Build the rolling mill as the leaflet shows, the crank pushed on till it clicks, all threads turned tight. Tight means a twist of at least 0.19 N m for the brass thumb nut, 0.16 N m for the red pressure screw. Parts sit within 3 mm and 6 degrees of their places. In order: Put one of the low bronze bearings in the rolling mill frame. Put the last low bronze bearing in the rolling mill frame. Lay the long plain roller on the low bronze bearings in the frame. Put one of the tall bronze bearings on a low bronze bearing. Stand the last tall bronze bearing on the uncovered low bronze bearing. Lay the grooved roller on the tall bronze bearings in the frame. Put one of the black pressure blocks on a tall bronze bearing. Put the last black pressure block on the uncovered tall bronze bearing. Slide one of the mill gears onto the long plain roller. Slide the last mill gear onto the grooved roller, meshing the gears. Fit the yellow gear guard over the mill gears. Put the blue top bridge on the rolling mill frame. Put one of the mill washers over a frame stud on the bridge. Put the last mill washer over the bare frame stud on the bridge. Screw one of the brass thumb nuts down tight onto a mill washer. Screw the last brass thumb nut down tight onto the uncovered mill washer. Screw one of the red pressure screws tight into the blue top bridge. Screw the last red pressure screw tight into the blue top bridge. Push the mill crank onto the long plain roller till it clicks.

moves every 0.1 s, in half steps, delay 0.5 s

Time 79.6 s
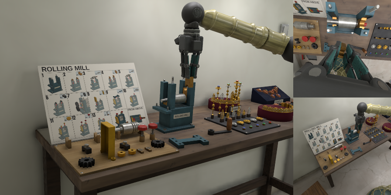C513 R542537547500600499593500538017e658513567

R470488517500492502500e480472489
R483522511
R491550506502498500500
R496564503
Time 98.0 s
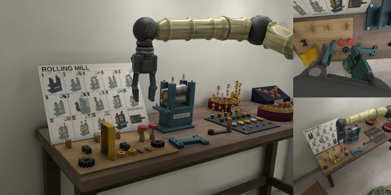C513 R496559508501600500595499532043e608496552

R487558480500488502500
R495544493500494502500
R499530496
R500516498
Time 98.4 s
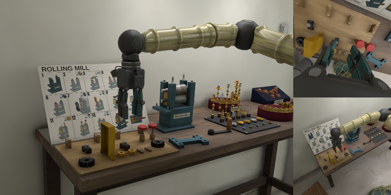C513 R487570495501600500580499560043e596500547

R500508498
R500504500
hold
hold
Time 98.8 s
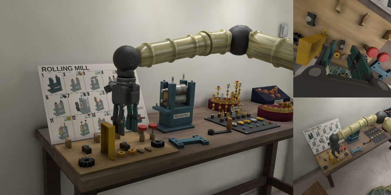C513 R484581491500600500574499567043e590505545

hold
hold
R500508500500500498486
R500518500498498498500
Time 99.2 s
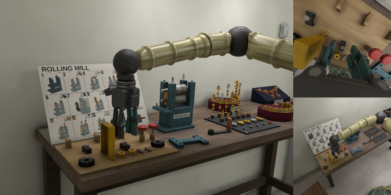C513 R484583491500600500574500567043e590506545

R500530500
R500536500500500500500
R502530498
R500522498
R500512500
R500508500
